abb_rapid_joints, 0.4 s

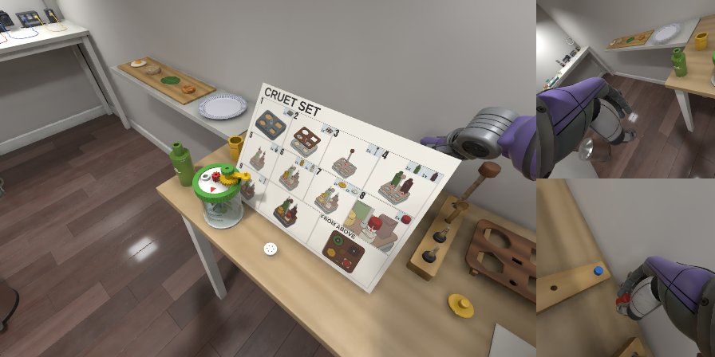R joints 94 81 -104 94 52 -44 51, 461 -501 977, -3 -10 -99, 94 -33 0, 9, tips 16 33 124, 24 56 125, 6 57 126, -10 41 57. L joints 123 89 -100 130 70 -73 48, 392 333 1153, 0 0 -100, -100 -8 0, 28, tips 15 -25 124, 24 -68 125, 6 -68 125, -10 -41 66. Torso joints 522. Base. Head -12 46. Camera 104 -17 1419, 68 -14 -72, -21 -98 0
T_ROB_R: MoveAbsJ [94.1,80.8,-104.0,93.9,52.0,-44.2,51.4], vmax, fine, tool0;
T_ROB_R: g_MoveTo 8.8;
T_ROB_R: Set_thumb [15.6,32.8,124.0];
T_ROB_R: Set_index [24.3,56.4,125.0];
T_ROB_R: Set_middle [5.7,56.8,125.6];
T_ROB_R: Set_ring [-9.8,40.9,56.8];
T_ROB_L: MoveAbsJ [122.6,89.1,-99.8,129.8,70.4,-72.6,48.2], vmax, fine, tool0;
T_ROB_L: g_MoveTo 28.3;
T_ROB_L: Set_thumb [15.0,-25.1,124.1];
T_ROB_L: Set_index [24.1,-68.4,125.5];
T_ROB_L: Set_middle [6.3,-68.4,125.5];
T_ROB_L: Set_ring [-10.0,-40.5,66.0];
Set_torso [521.7];
Set_base [0.0,0.0,0.0];
Set_head [-12.0,46.0];

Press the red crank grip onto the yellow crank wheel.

T_ROB_R: MoveAbsJ [103.4,84.4,-93.5,101.4,61.2,-62.6,41.7], vmax, fine, tool0;
T_ROB_R: g_MoveTo 0.0;
T_ROB_R: Set_thumb [16.6,58.8,114.0];
T_ROB_R: Set_index [21.2,44.9,120.4];
T_ROB_R: Set_middle [5.4,42.3,118.1];
T_ROB_R: Set_ring [-9.8,42.4,55.9];
T_ROB_L: g_MoveTo 28.5;
T_ROB_L: Set_thumb [15.0,-25.2,124.2];
T_ROB_L: Set_index [24.9,-68.4,125.4];
T_ROB_L: Set_ring [-10.0,-40.6,66.1];
Set_base [0.0,-0.1,0.0];
